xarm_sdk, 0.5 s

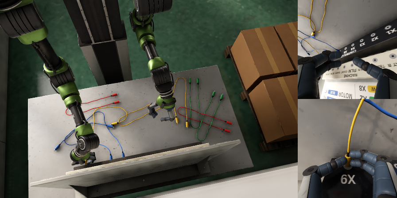R 478 -207 885, 17 0 -98, -12 99 -3, 4, tips 0 -9 126, 12 12 130, -12 12 131. L 369 200 1062, 38 -37 -85, 71 71 0, 24, tips 0 21 129, 12 -20 131, -12 -20 131. Base. Camera 694 88 2153, -37 8 -93, 19 98 0
right.set_servo_cartesian([477.8, -206.8, 884.9, -178.5, 9.9, -172.6])
right.set_gripper_position(25)
right.move_thumb(0.0, -8.7, 126.0)
right.move_index(11.5, 12.1, 130.5)
right.move_middle(-11.5, 12.3, 131.1)
left.set_servo_cartesian([369.5, 200.3, 1061.8, 179.7, 31.9, 134.7])
left.set_gripper_position(161)
left.move_thumb(0.0, 20.7, 129.1)
left.move_index(11.5, -20.2, 130.6)
left.move_middle(-11.5, -20.2, 130.6)
base.move(0.0, 0.0, 0.0)

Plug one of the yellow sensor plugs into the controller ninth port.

right.set_servo_cartesian([493.0, -205.9, 887.8, -178.5, 10.2, -172.6])
right.set_gripper_position(0)
right.move_thumb(0.0, 5.9, 116.2)
right.move_index(11.5, -3.0, 121.5)
right.move_middle(-11.5, -4.0, 121.0)
left.set_servo_cartesian([369.8, 200.4, 1061.6, 179.7, 31.9, 134.7])
left.move_thumb(0.0, 21.0, 129.2)
left.move_index(11.5, -20.1, 131.0)
left.move_middle(-11.5, -20.1, 131.0)
base.move(0.1, 0.0, 0.0)
